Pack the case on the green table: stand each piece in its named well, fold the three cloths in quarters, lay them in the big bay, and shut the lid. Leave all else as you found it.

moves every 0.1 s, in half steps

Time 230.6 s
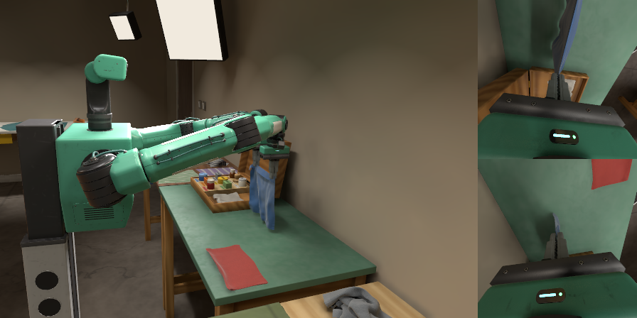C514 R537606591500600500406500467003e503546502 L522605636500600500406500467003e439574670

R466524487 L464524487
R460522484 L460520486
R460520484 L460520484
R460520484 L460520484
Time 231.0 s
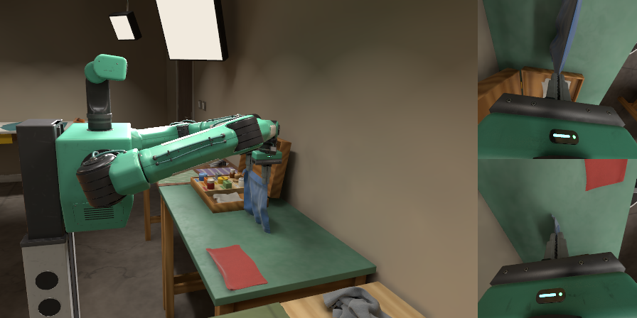C514 R529611588500600500406500467003e504546498 L515610633500600500406500467003e434577674

R462522484 L460522486
R462524484e502498488 L460524486
R462524486 L462524486
R464524487 L464526487
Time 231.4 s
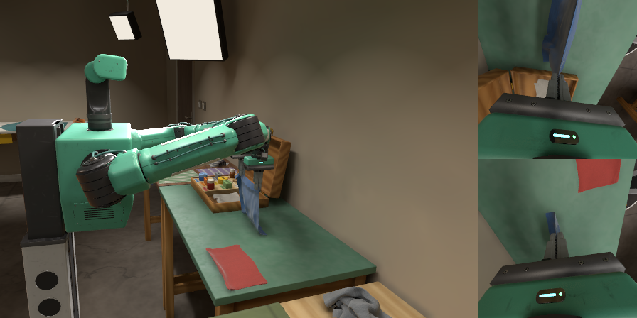C514 R521616586500600500406500467003e505545494 L507615631500600500406500467003e429580677

R466526485 L466526487
R466528485 L466528487
R466528487 L466528487
R466530487 L466528487e482506511
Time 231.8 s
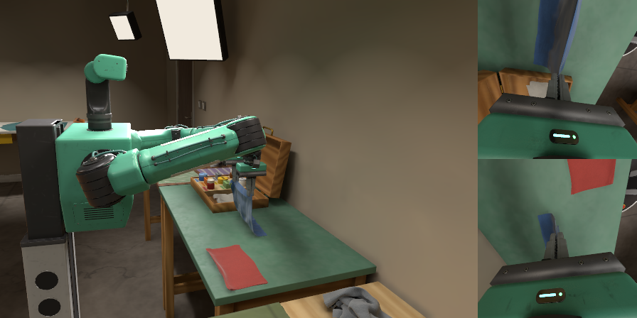C514 R514623583500600500406500467003e506546492 L500622628500600500406500467003e424583680

R466528489 L466528489e482510509
R466528487 L466528487e482514509
R466528487 L466528487
R466530485 L466528487
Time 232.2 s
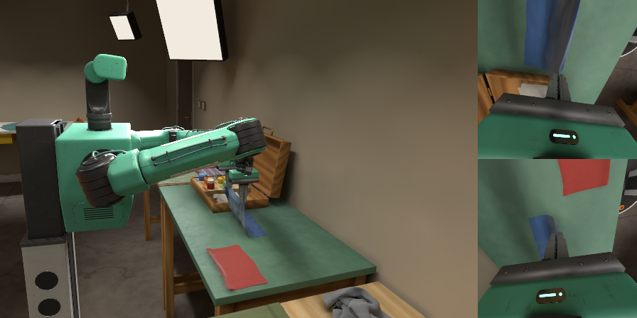C514 R507629581500600500406500467003e506548491 L493628626500600500406500467003e420585682

R466526487 L466528489
R466528487 L466528489
R466528489 L466528487
R466528487 L466528487
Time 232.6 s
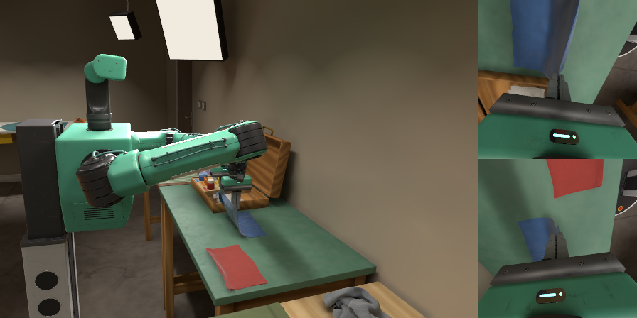C514 R501635579500600500406500467003e507549490 L487634624500600500406500467003e415588683

R466530487 L466528487
R466530487 L466528487
R466528487 L466528489
R466528487e501508506 L466528489
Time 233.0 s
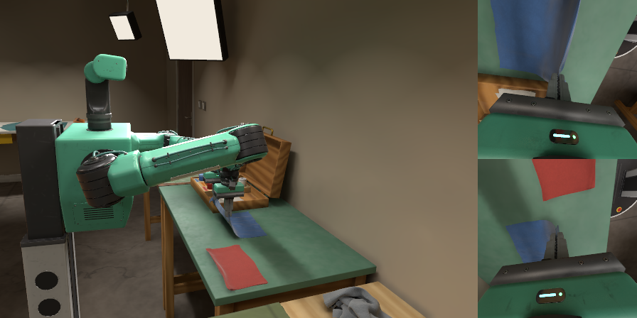C514 R494642577500600500406500467003e507551491 L479640622500600500406500467003e411591685

R466528489e500508508 L466528487
R466528487e500508510 L466528487
R468528487 L466528487
R468528487 L466528487
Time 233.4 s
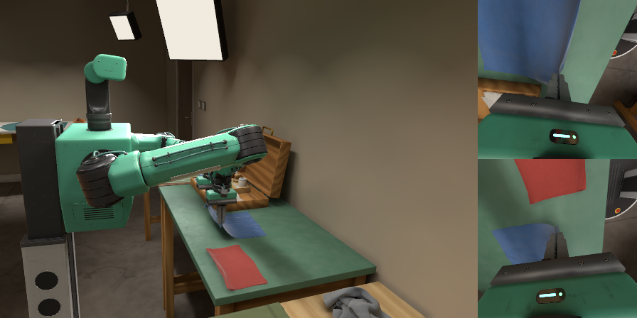C514 R486649574500600500406500467003e507552493 L472648619500600500406500467003e407594686

R466528487 L466528487
R466528487 L467528489
R466530489 L466528489
R467530489 L466528489
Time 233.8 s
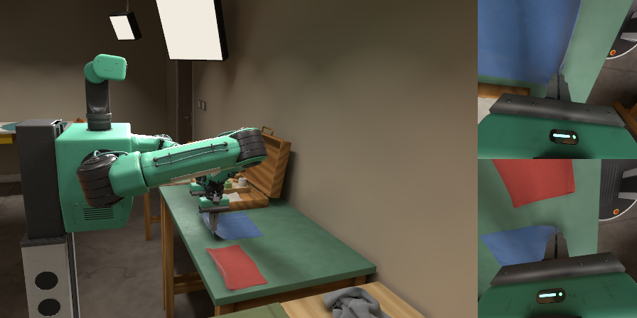C514 R480655572500600500406500467003e508555495 L466654617500600500406500467003e404596686

R472530488 L471528490
R480530490 L480530490e493506503
R487526493 L487526493
R495520497 L495520497
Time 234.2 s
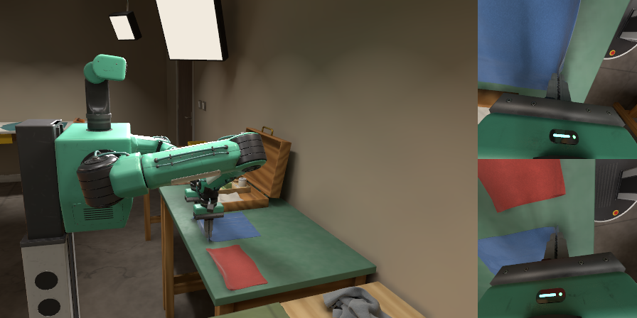C514 R475662570500600500406500467003e508559497 L460661615500600500406500467003e402598687

R496514497 L496514497
R498510498 L498508498
hold
L498500498
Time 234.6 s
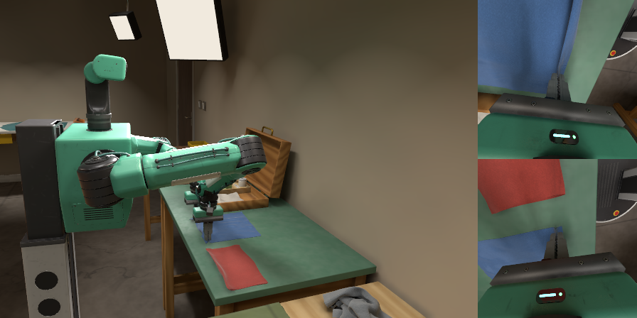C514 R475665570500600500406500467003e508561498 L460663615500600500406500467003e402599686

hold
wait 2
R498500498 L500500500
R498504498 L500502500
R498504498 L498504498
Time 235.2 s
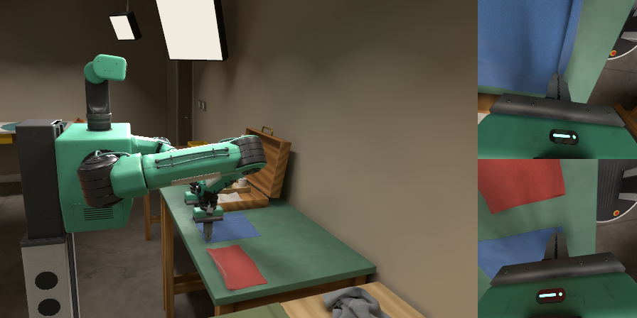C514 R475665570500600500406500467003e508561498 L460664615500600500406500467003e402599686

R498502498
R498502498 L498500498
R498502498500500498506 L498500498500500500507
R497500495 L496500497
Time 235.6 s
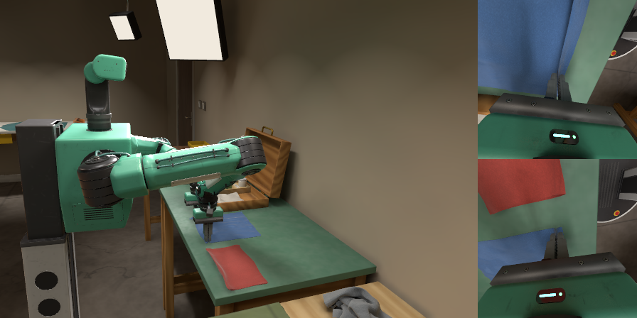C514 R475666570500600500406500467003e508561498 L460664615500600500406500467004e402600686

R495500495500500500510 L493500496500500500505
R493500496 L493500496
R493498496500500500506 L493500496500500500506
R493500496 L495500497
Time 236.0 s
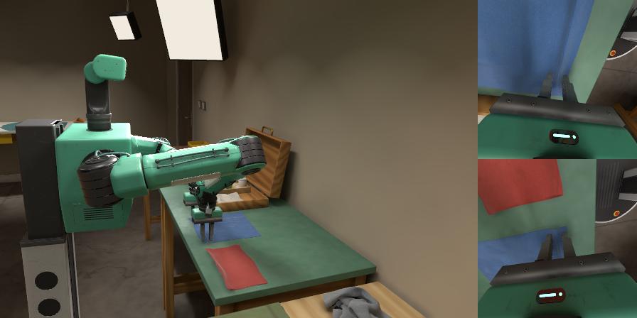C514 R474666570500600500406500467020e508561498 L459665615500600500406500467020e401600686

R493500496500500500506 L495500497500500500506
R493500496 L493502494
R493502496500500500506 L493500494500500500506
R493500494 L493500496
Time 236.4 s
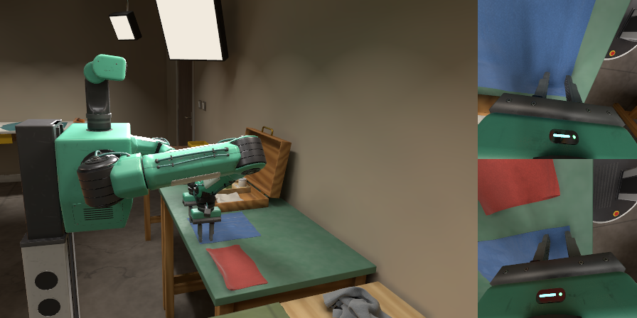C514 R472666570500600500406500467032e508561499 L458665615500600500406500467032e401600687

R495502495500500500506 L495502497500500500506
R495502497 L493500496
R495500497 L493500496
R495500497
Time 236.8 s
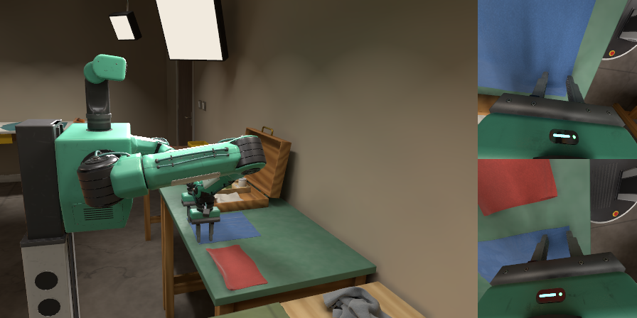C514 R472666569500600500406500467037e508561499 L457665614500600500406500467038e400600687

hold
hold
hold
R498492498 L499492496
R498480498 L499480496
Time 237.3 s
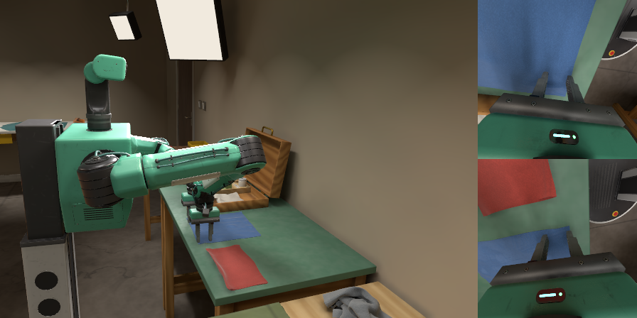C514 R471665569500600499406500467038e508561499 L457664614500600500406500467038e400600687

R502462498 L500462498
R506450501 L506448501502500500497
R521456506 L523454509502500500497
R540470512 L540470516500500500500
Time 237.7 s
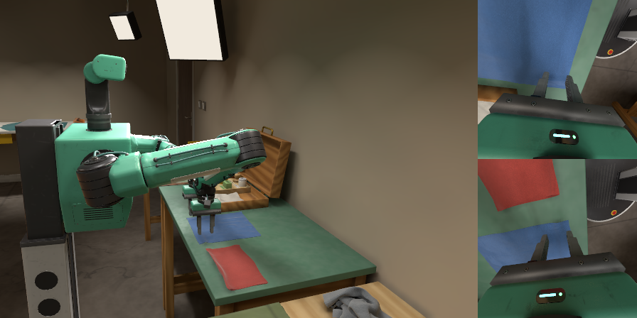C514 R473657570500600500406500467038e507556496 L459656615500600500406500467035e401596687

R553486519 L550486525
R559498520 L554496527
R559502520 L556502526
R557502520e501510504 L556502526
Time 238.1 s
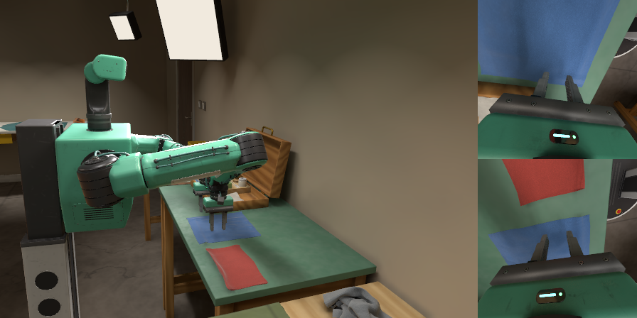C514 R486656575500600499406500467038e508558495 L470655621499600500406499467035e405596686

R552500517 L551500523
R546500515 L543498521
R533500511 L528500512
R518500504 L517500508
